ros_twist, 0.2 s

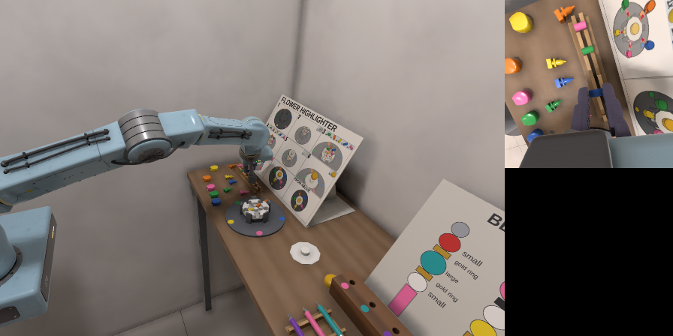R 782 141 66, 12 44 -89, 99 -11 8, 17. Base. Camera 403 -667 596, 38 77 -51, 90 -43 3

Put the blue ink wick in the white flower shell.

twist: {linear: {x: -0.056, y: -0.227, z: 0.035}, angular: {x: 0.11, y: 0.04, z: -0.68}}
gripper: {position: 0.015}
cmd_vel: {linear: {x: 0.000, y: 0.000}, angular: {z: 0.00}}
